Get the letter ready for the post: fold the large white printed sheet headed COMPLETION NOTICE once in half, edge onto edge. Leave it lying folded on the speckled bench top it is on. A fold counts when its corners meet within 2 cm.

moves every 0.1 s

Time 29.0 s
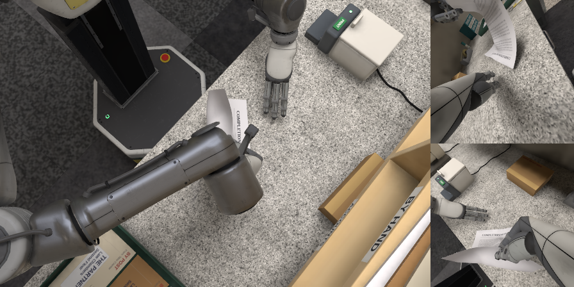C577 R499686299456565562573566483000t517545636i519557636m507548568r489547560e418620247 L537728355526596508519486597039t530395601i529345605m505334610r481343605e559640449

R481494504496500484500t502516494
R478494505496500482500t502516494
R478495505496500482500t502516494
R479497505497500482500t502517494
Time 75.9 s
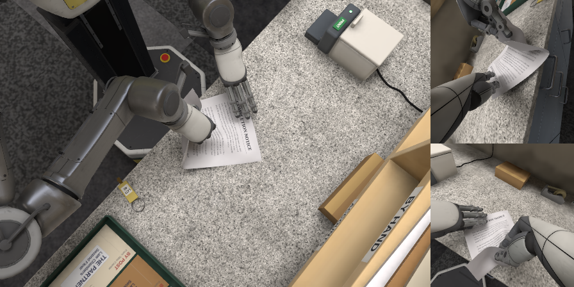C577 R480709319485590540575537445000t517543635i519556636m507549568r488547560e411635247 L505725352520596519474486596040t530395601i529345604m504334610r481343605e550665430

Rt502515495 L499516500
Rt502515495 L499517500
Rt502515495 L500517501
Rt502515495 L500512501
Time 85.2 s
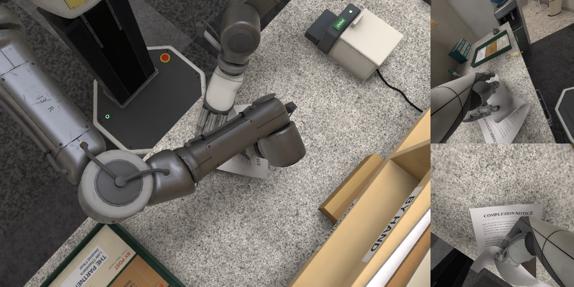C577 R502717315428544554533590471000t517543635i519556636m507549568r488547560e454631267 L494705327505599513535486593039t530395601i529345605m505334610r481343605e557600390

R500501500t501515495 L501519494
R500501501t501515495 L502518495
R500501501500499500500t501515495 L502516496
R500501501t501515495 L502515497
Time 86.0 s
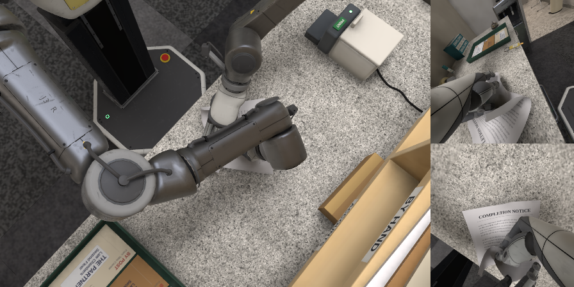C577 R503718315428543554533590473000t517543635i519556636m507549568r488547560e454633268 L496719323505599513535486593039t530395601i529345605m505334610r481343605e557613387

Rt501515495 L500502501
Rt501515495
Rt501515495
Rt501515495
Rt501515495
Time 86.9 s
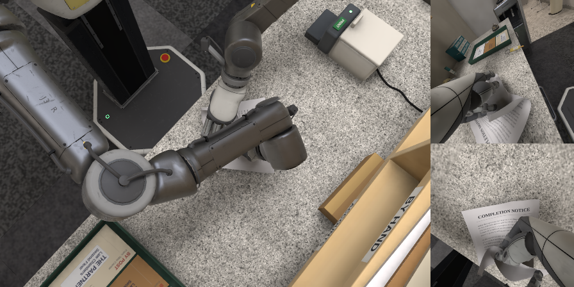C577 R503718315428543554533590473000t517543635i519556636m507549568r488547560e455633268 L496713325505599513535487593039t530395601i529345605m505334610r481343605e557608389

Rt501515495 L495470515
Rt501515495 L496468520e503470513
Rt501514495 L499468526e504468519
Rt501514495 L502470533
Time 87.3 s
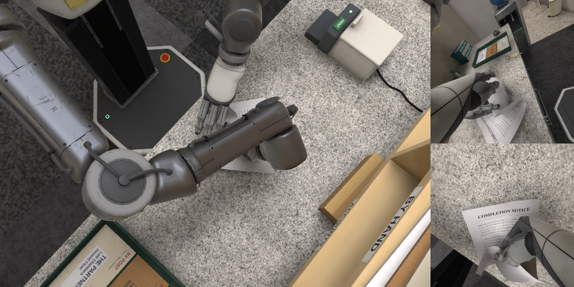C577 R503718315428543554533590473000t517543635i519556636m507549568r488547560e455633268 L495701331505599512535487593039t530395601i529345605m505334610r481343605e559597395

Rt501515495 L507477537
Rt501515495 L514488539
Rt501515495 L522497541
Rt501515495 L528502544e506489554
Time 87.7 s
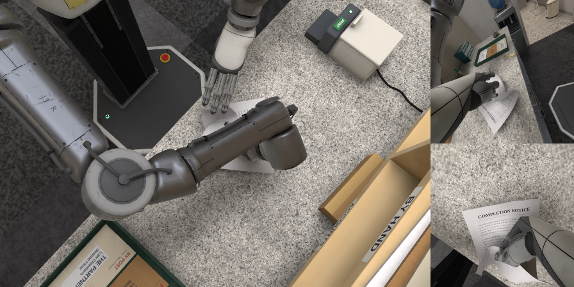C577 R503718315428543554533590473000t517543635i519556636m507549568r488547560e455633268 L500694349505599512535487593039t530395601i529345605m505334610r481343605e563592414

R499497500t501515495 L532504543e501485552
R497494501500499498500t501515495 L535505539e498484550
R496492501501499497500t501515495 L540508531e496487543
R495492500501499496500t501515495 L547513522e495491530
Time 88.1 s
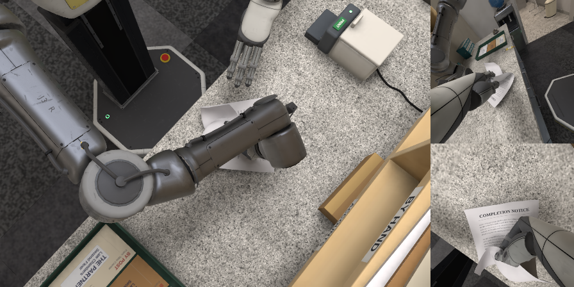C577 R502717315428544554535590473000t517543635i519556636m507549568r488547560e453631267 L515696365504599512535487593039t530395601i529345605m505334610r481343605e562587437

R496492500501500496500t501515495 L546518512501499498500e498499517
R497492499500500496500t501515495 L538521503500497496500e502510508
R496492500500500496500t501515495 L528525496498496493500e505524503
R495492500501499497500t501515495 L521528493497495491500e506535501
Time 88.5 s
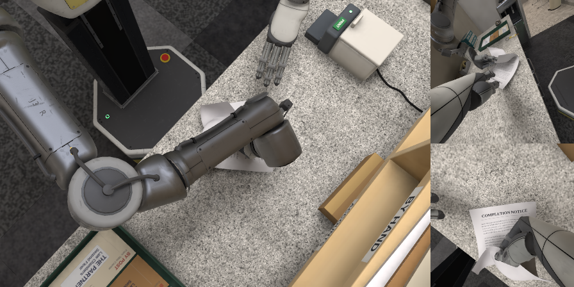C577 R501714315431548553540588474000t517543635i519556636m507549568r488547560e450629263 L532705368509599511532487594039t530395601i529345605m505334610r481343605e562591443

R496493501501499497500t501515495 L513524494498495492500e505533500
Rt501515495 L505511497e503517501
Rt501515495 L500502499e501506500
R498499499t501515495 L498499499499500499500e501500498
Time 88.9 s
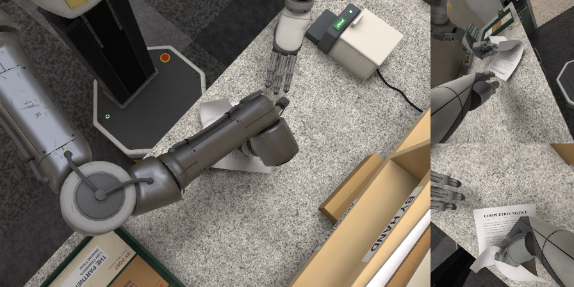C577 R501712315431550553543587475000t517543635i519556636m507549568r488547560e449628262 L537711366515598510526486595039t530395601i529345605m505334610r481343605e564599444

Rt501515495 Le500502496
Rt501515495
Rt501515495
Rt501515495
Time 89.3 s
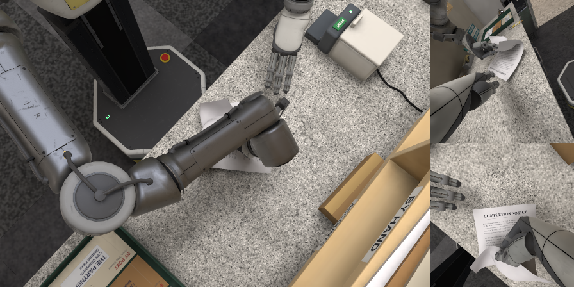C577 R501712315431549553543587475000t517543635i519556636m507549568r488547560e449628262 L537711366515598510526486596039t530395601i529345605m505334610r481343605e564599443

Rt501515495
Rt501515495
Rt501515495 L488503497500497499500
Rt501515495 L472509492500491497500
Rt501515495 L463514489500487495500
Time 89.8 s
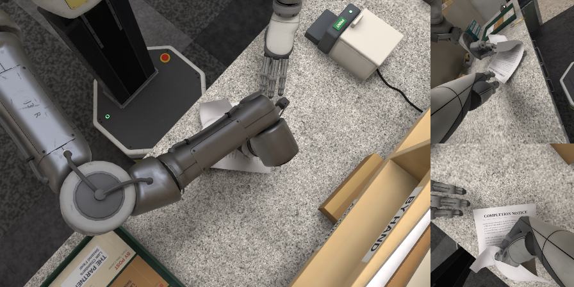C577 R501712315431549553543587475000t517543635i519556636m507549568r488547560e449628262 L530714364517598511518486597039t530395601i529345605m505334610r481343605e564604441

Rt501515495 L464516489499485495500
Rt501515495 L470517491499485495500
Rt501515495 L477518493499485494500e498540470
Rt501515495 L484519495499488495500e495536474
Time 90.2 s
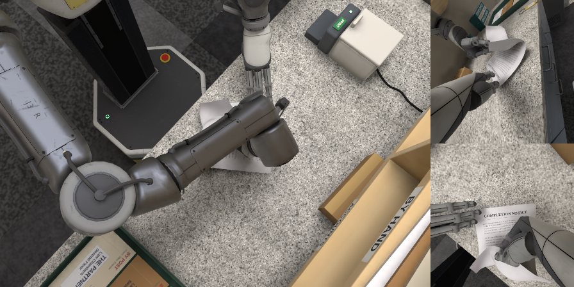C577 R501712315431549553543587475000t517543635i519556636m507549568r488547560e449628262 L519722360521597515495486599039t530395601i529345605m505334610r481343605e565622429

Rt501515495 L491521497499492497500e495528483
Rt501515495 L496522498500496498500e496522490
Rt501515495 L498521499e496519495
Rt501515495 L499518500e497514498
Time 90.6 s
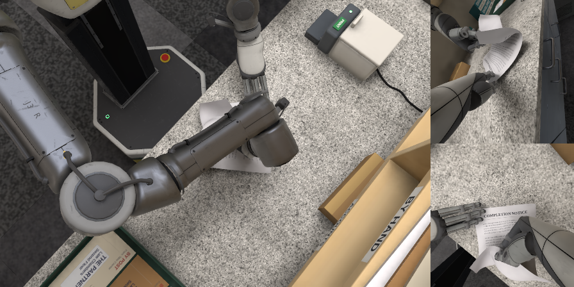C577 R501712315431549553543587475000t517543635i519556636m507549568r488547560e449628262 L518731359522596516489486598039t530395601i529345605m505334610r481343605e563633424

Rt501515495 L499514500e497510498
Rt501515495 L499509500e498507499
Rt501515495 Le499503499
Rt501515495 L501501499500503500500
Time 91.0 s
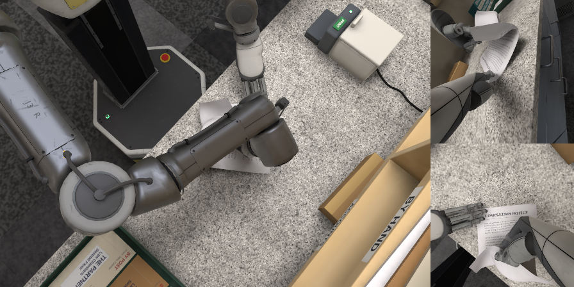C577 R501712315431549553543587475000t517543635i519556636m507549568r488547560e449628262 L518734359523596515489487599040t530395601i528345604m504333609r481343605e562636425

Rt501515495 L505501496501507500500m501501502
Rt501515495 L507500493501510500500
Rt501515495 L507500492501511500500i501501501
Rt501515495 L506500493501511500500m502502502
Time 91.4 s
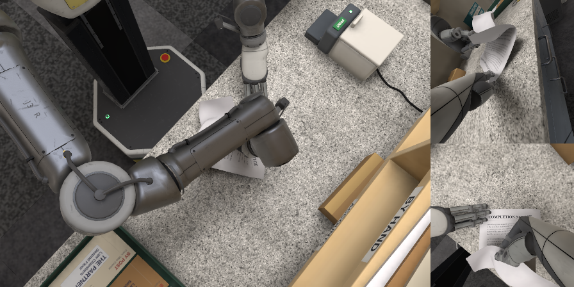C577 R501712315431549553543587475000t517543635i519556636m507549568r488547560e449628262 L521734356525596511503488599040t530395601i529345604m504333609r481343605e563633425

Rt501515495 L505500493501510500500m502502503
Rt501515495 L505500492502510500500i501501501e502487490
Rt501515495 L505500492502510500500m502502502e502486488
Rt501515495 L503500493501507500500i500501502m503503503
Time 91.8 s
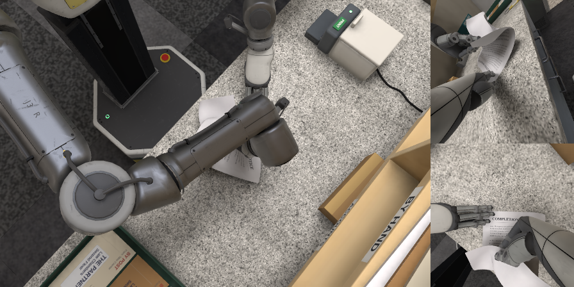C577 R501712315431549553543587475000t517543635i519556636m507549568r488547560e449628262 L524734353526596507517488598039t530395601i530345604m504334611r481343605e564629423

Rt501515495 L501500497m503506505
Rt501515495 L500501500502501500500i499500500m503501500
Rt501515495 Li500499498m503500498
Rt501515495 Li500499499m503500497
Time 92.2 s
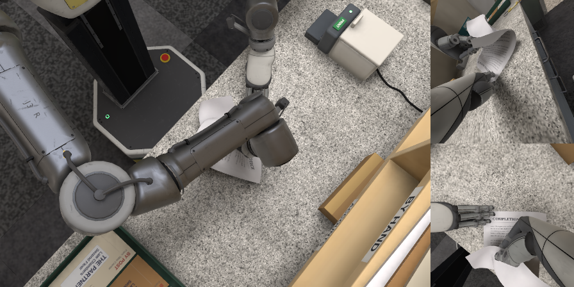C577 R501712315431549553543587475000t517543635i519556636m507549568r488547560e449628262 L524734352526596506518489598039t530395601i529345604m504336612r481343605e564628423

Rt501515495 Lm503500497
Rt501515495 Li500501501m503501498
R503500499501500501500t501515495
R508500499502499501500t501515495 Lm502503503
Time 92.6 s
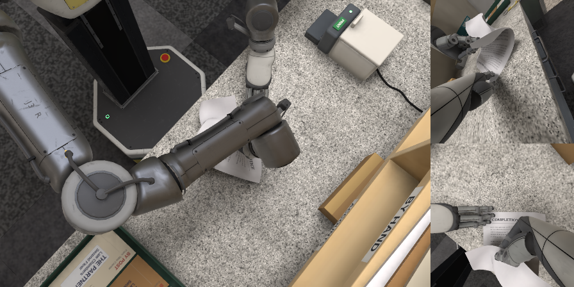C577 R502712315431548554542587476000t517543635i519556636m507549568r488547560e449628263 L524734352526596507518487598040t530395601i529344604m505335608r481343605e564628423

R510501499503498502500t501515495 Lm502503504
R511502499504498502500t501515495 Lm501503504
R511502498504499501500t501515495 Lm501504505
R510502498503499500500t501515495 Li500501501
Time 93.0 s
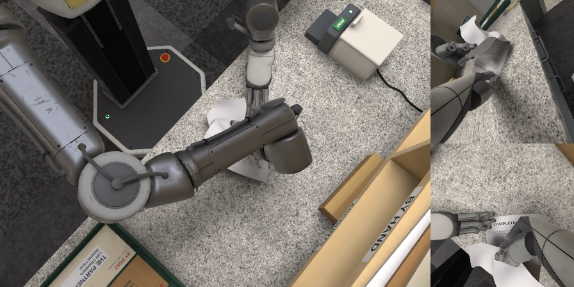C577 R507713314428544555540590481000t517543635i519556636m507549568r488547560e453631267 L524734352526596507518488598039t530395601i529345604m505335609r481343605e564628423

R509503497503498500500t501515495 Lm501503505
R509504498503498500500t501515495 Li500501501
R506502499502499500500t501515495 Lm502501503
Rt501515495
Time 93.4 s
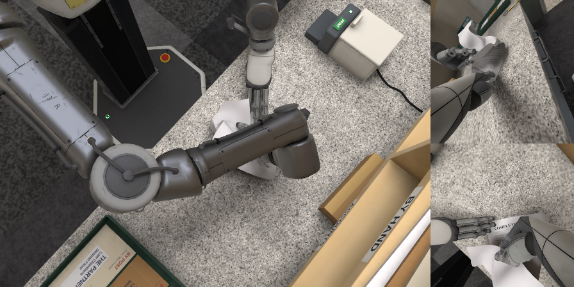C577 R510714314427541555540590485000t517543635i519556636m507549568r488547560e457634270 L524734352526596507518488598039t530395601i529345605m504334610r481343605e564628423

Rt501515495 Lm502502502
Rt501515495 Li500499500m502500500
Rt501515495 Lm502501501
Rt501515495 Lm502499499
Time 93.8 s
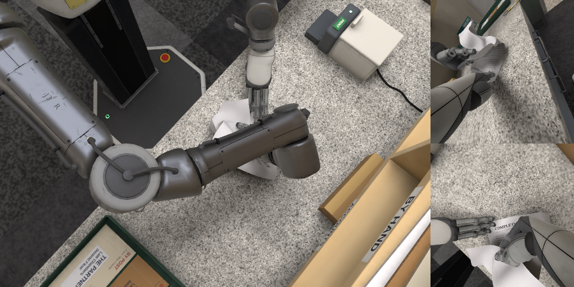C577 R510714314427541555540590485000t517543635i519556636m507549568r488547560e457634270 L524734352526596507518488598040t530395601i529345604m504334611r481343605e564628423

R494498501499501499500t502512496i501488496 Lm503499498
R486494502497502499500t501511497i500490497 Li500500499m503498497
R481491503495502498500t501510497i500491497m500500501r500499501e489487486 L498500500i500501500
R480491504495502497500t501509497i501492497m500499502r501499502e486484485 Lm502499497
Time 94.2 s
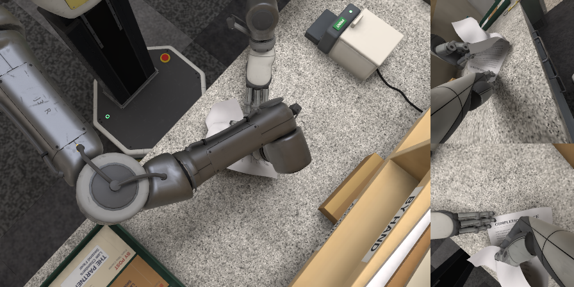C577 R506713314429545554541589481000t517543635i518556636m507549568r488547560e453631266 L524734352526596507518488598040t530395601i529345604m505333610r481343605e564628423

R479492504496502497500t501508498m500499503e486486486 L499496501m502499497
R479493504496502496500i501493498m500499503r500499502 L501490501m502498495
R484494503497502497500t501510498i501493498r500499502 L503484503502501501500
Rm500500502r500499502 L505482506502501502500m499498497
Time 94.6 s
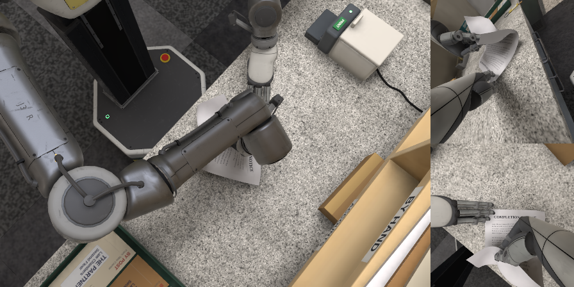C577 R498710316433552553545585474000t517542636i518556636m507547572r489545563e446625260 L525730353525596509519486597039t530395601i529346604m507334610r481343605e565624423

R497499501500500500500m500500502r500500502 L509483511501502504500m498498497
L513485516501503505500
R500499501m500500501r500500501 L517485522502504506500m499498497
Rm500500501 L519485527502504506500e500470530
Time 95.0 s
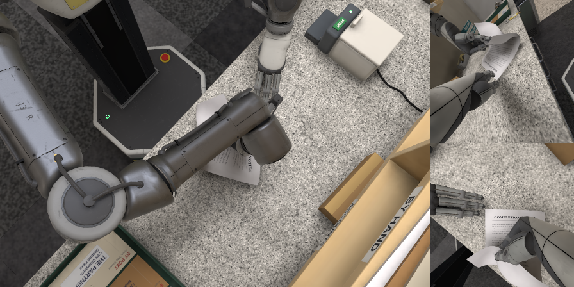C577 R499710316433552553545585474000t517543636i518556636m507547573r489545565e446625260 L531723361518598509525486596039t530395601i529346604m505336612r481343605e565614433

L515488522501502505500m500498497e498478523
Ri501493498 L506494511m500496495
Rr500500501 Lm500496495
R498500499 Lm500497497
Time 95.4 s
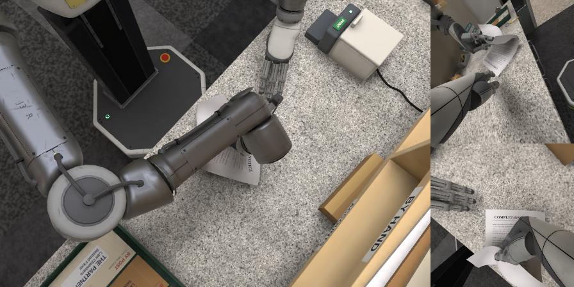C577 R498710316433552553545585474000t517543636i518556636m507547574r489545566e446625260 L534721365515598509527487596039t530395601i529346604m505335611r481343605e565609440

L499499499m500497497
Lm500498497
Lm500499499
R498499501
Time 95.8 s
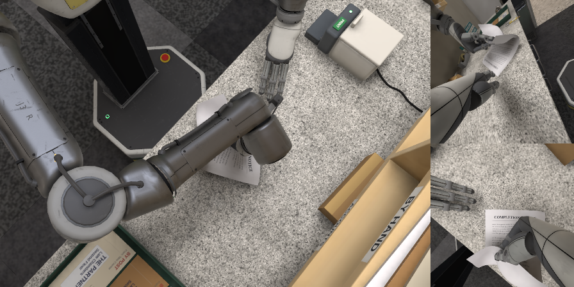C577 R498710316433552553545585474000t517543636i518556636m507547574r489545566e446625260 L534721365515598509526487596040t530395601i529346604m505333609r481343605e565608440

hold
hold
hold
L495481503501502503500
L492463507502505507500
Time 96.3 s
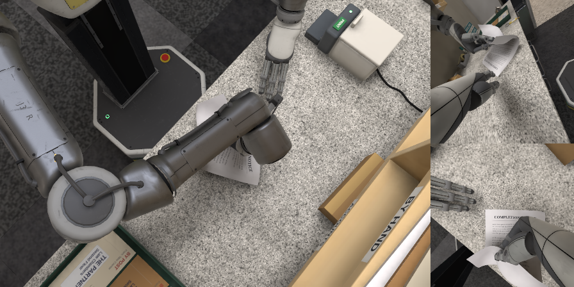C577 R498710316433552553545585474000t517543636i518556636m507547574r489545566e446625260 L533719366514599510528487595040t530395601i529346604m505332608r481343605e565606440

L490458508502505508500
L488463508500504508500
L483469503494501508500
L478473498488499507500
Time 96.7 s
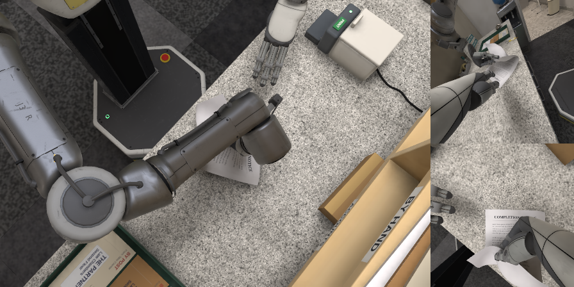C577 R498710316433552553545585474000t517543636i518556636m507547574r489545566e446625260 L528703368503600507534493594040t530395601i529345604m505332608r481343605e562592447

R499499501 L472478491484498506500
L466480484483498506500
L460484476484498506500
Re501502501 L459488472485498505500e501552503
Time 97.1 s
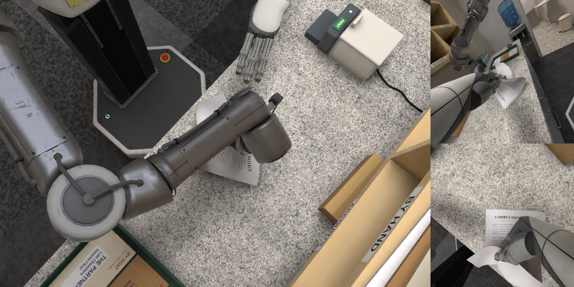C577 R498710316433552553545585474000t517543636i518556636m507547574r489545566e446625260 L515695361495599484531517594040t530395601i529345604m505332608r481343605e560607459

L472493480489498504500e500537498
L488497492e499518501
hold
L498500501
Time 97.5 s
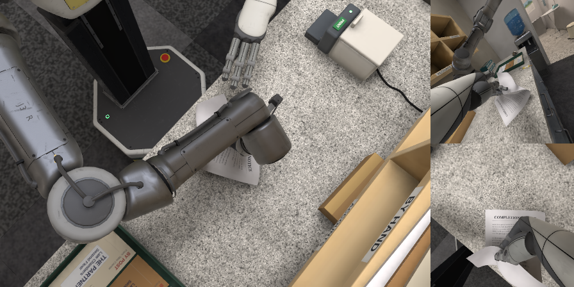C577 R498710316433552553545585474000t517543636i518556636m507547574r489545566e446625260 L508693355492597475529526592040t530395601i529345604m505332608r481343605e560617459

hold
hold
L498500499
L497500498
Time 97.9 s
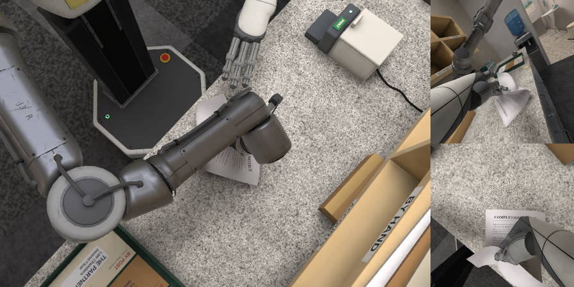C577 R498710316433552553545585474000t517543636i518556636m507547574r489545566e446625260 L508693355492596475529526592040t530395601i529345604m505332608r481343605e560617459

hold
L498499500
hold
hold
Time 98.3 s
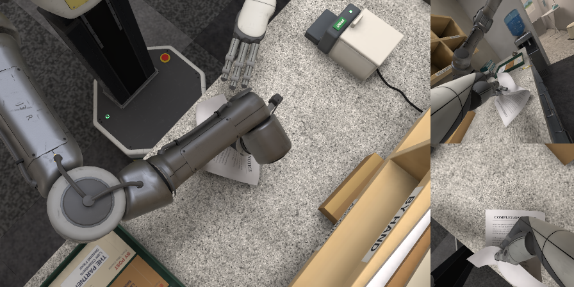C577 R498710316433552553545585474000t517543636i518556636m507547574r489545566e446625260 L507693355492596475529527592040t530395601i529345604m505332608r481343605e560617459

Lt499503504i500500501
Lt493529524i499503503m500503502r500501500
Lt485572535i497505504m501512506r502501500
Lt480610520i496510505m501522507r505507502
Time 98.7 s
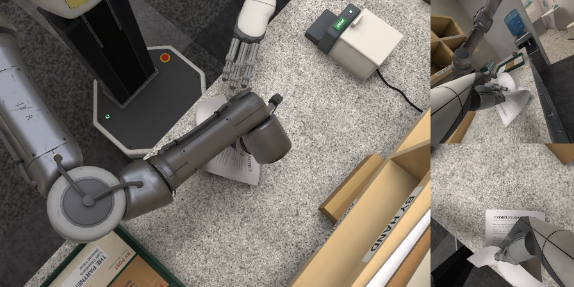C577 R498710316433552553545585474000t517543636i518556636m507547574r489545566e446625260 L507693355492596475529527592082t519444633i527350608m505342616r482345606e560617459

Lt483611490i497506502m501522501r507512503
Lt490573478i499506502m501507495r505507500
Lm501501495
Lm500500497r501502500
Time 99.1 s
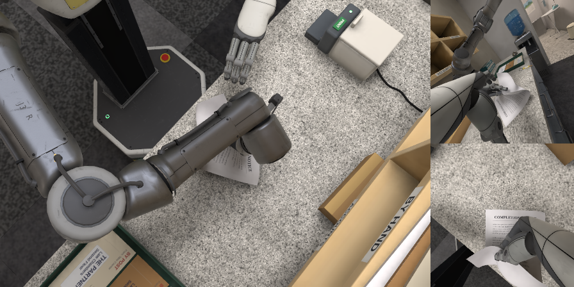C577 R498710316433552553545585474000t517543636i518556636m507547574r489545566e446625260 L507693355492596475529527592104t507526625i525357611m506356613r488354607e560617459

hold
hold
L484493483500498495500t500501499i500500501m500501501r500501501
R499500500501500501500 L469487467500495491500t500499501i500504505m500504505r500504504e515505433
R499500498502499502500 L462487459500494489500t501494503i500507507m500507507r500508507e515489400
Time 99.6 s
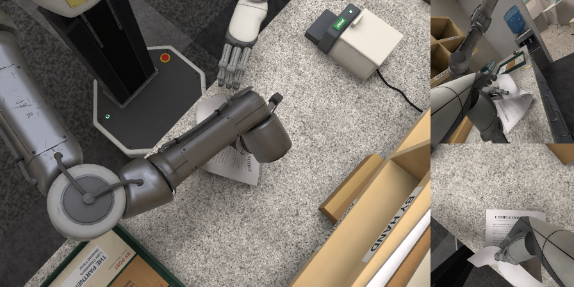C577 R498710316433551553545586474000t517543636i518556636m507547574r489545566e446625260 L502691349498597475527525593104t506538616i525359613m506359614r489358610e564619446

R499500498503499502500 L464490459500494488500t501493507i500510509m500510509r500510509e505468381
R499500499502499502500 L469493458499495488500t501489509i500511509m500511509r500511509e492471385
R499500501502499502500e503502503 L473497457500495489500i500511509m500511509r500511509e480486402
R499499502501499502500e505504504 L478501455501494490500i500505504m500505504r500505504e474495418
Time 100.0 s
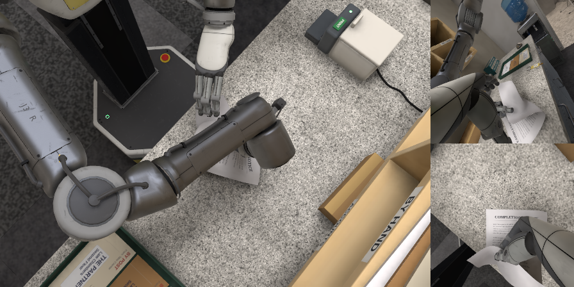C577 R498710315430547554542588478000t517543636i518556636m507547574r489545566e448626261 L490689330516596476523521595104t507527625i525372625m506372626r489372622e562610400

R500499502501499502500e504505504 L484502455501494490500i500505503m500504503r500504503e471496432
R500499501502500502500e504504504 L491504462500495491500e476498452
R500500501502500502500 L496509473500497493500t500499500e483504469
R500500501501499502500 L499517484500498496500t501497501e489512482
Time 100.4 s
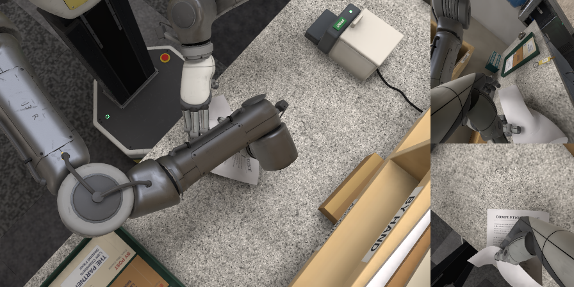C577 R499710316429544555540590480000t517543636i518557636m507547574r489545566e449627262 L487691316528594478519517597104t507525626i525376628m506376628r489375624e551609377

R500500501501499502500 L500522492501499497500t500499500m500501500
L501516497t500498501i500501501
Lt500498500i500500501
Li500500499
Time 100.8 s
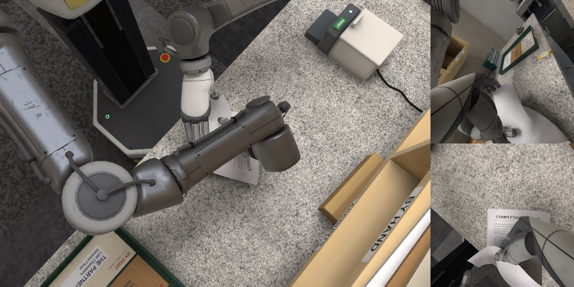C577 R499710316427541555538591482000t517543636i518557636m507547574r489545566e449628263 L487698312532593480518515597104t507522627i525377629m506377628r489376625e549614374

Lt500498501i500501500m500501501
Lt500501500i500499500m500499500
Lt500500499i500499500m500499500
L500499502t500500499
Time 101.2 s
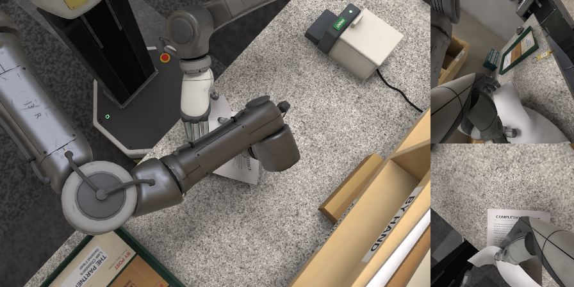C577 R499710316427542555538591482000t517543636i518557636m507547574r489545566e449628263 L487698312532593480518515597104t507521627i525376628m506376629r489376625e549614374

R500500501
hold
R500499501
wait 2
L500500501
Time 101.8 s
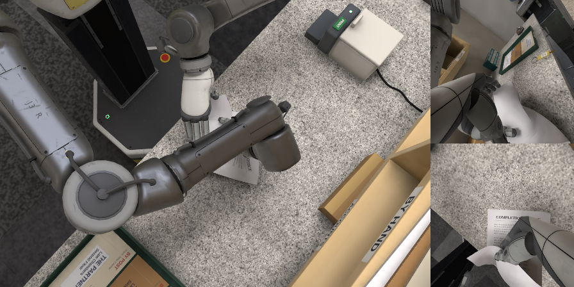C577 R499710316427541555538591482000t517543636i518557636m507547574r489545566e450628263 L487698312532593480518515597104t508521627i525377628m506376629r489376625e550614375

L501505500501500500500t499504499i500497498m500497498r500497498
L501511500503500500500t500502500i500498499m500499499r500498499
L501514500504500499500t499505499i500496497m500496497r500496497
L501513499504500499500t499506498i500494495m500494495r500494495
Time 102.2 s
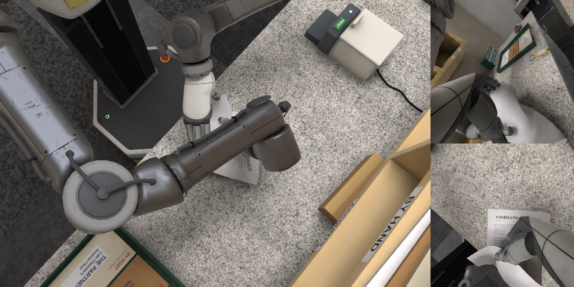C577 R499710316427542555538591482000t517543636i518557636m507547574r489545566e450628263 L488702312532593483518511598104t507524626i525374626m506374627r489373623e549615374

L502512499504500499500e497501496
L503512499504500499500t500501499i500499499m500499499r500499499e497501496
L503512500504500499500t500503497i500497498m500497498r500497498e497501496
L502511500504500499500t500503495e497501496
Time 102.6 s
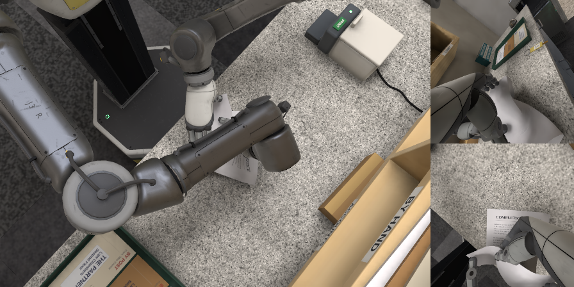C577 R499710316427541555538591482000t517543636i518557636m507547574r489545566e450628263 L490707312533594489518505598104t506529624i525369622m506369623r489368619e548616372

L502510499503500500500e497502497
L501510499503500500500t500500498i500499499
L502510500
L501508500502500499500
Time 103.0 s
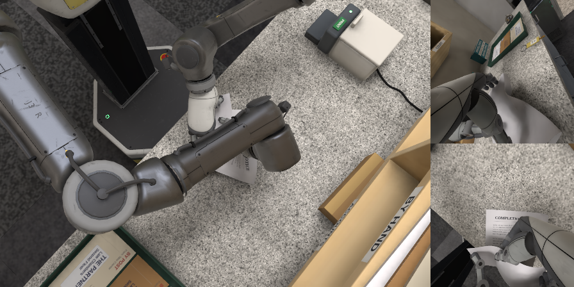C577 R499710316427542555538591482000t517543636i518557636m507547574r489545566e450628263 L491712311534594493518501598104t506532620i525367620m506366621r489366617e547617371

L500505500
R499499501
hold
hold
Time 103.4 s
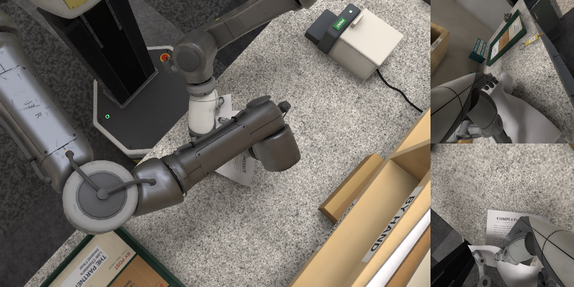C577 R499710316427542555538591482000t517543636i518557636m507547574r489545566e450628263 L491713311534594494518499598104t506532620i525366620m506366621r489366617e546618370

hold
L498489502497500501500t500500501i500501501m500502501r500502501
L496479504493500502500t500496505i500505504m500505504r500505504
L495471505492500502500t500495505m500505504r500505504e509491511
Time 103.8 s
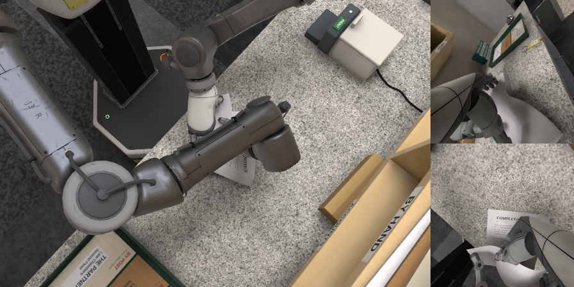C577 R499710316427542555538591482000t517543636i518557636m507547574r489545566e450628263 L490709311533594490518504598104t506530622i525368622m506368623r489368619e548617372

L495467507492500502500i500506504m500505504r500505504e507487509
L494461510493500502500t500497502i500505504m500505504r500505504e509482512
L495459514494500502500t501496501i500506504m500505503r500505504e511480515
L498470521495502504500t501493502m500506504r500505504e515488525
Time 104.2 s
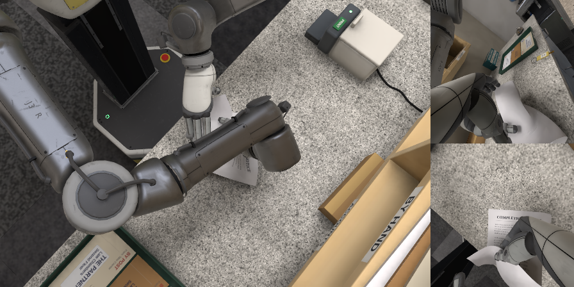C577 R499710316427542555538591482000t517543636i518557636m507547574r489545566e450628263 L488694315530593480518515597104t507525627i525375627m506375628r489375624e551610377

L502485530497504507500t501492503i500505503m500505503r500506504e522497538
L510493542498505509500t500497501i500504503m500504503e528503558
L516498551498506510500t500496502i500505504m500504503r500504502e530505576
L521500553498506509500t501494503i500504503m500505503r500506503e526502586
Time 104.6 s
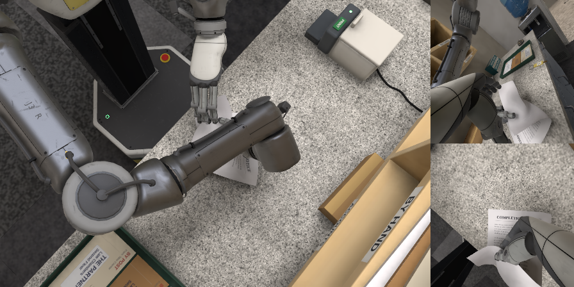C577 R499710316427542555538591482000t517543636i518557636m507547574r489545566e450628263 L491689330517595474523522595104t508518629i525381631m506381632r489381628e561611399

R498498502500500499500 L523503550499505508500t501494504i500506504m500506503r500506503e516499588
R493492502499500493500 L524509547501503507500i500505502e509498585
R486486502498499485500 L525515544502502507500t500497501e500500582
R483483501498499481500 L524520539502502506500t500498501e495503574
